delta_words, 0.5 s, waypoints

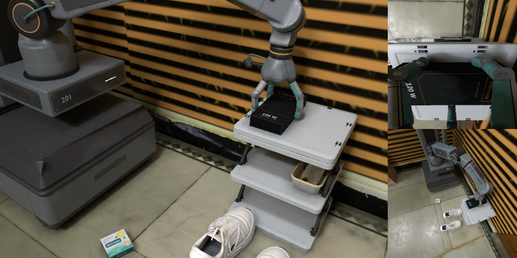R 224 441 832, 0 100 0, 90 0 44, 106, tips 0 -60 147, 48 22 147, -61 33 146. Camera 794, 0 53 85, 100 0 0

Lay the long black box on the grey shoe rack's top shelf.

R down 1 tipaway 0 open 36t500482499i523517498m488508500
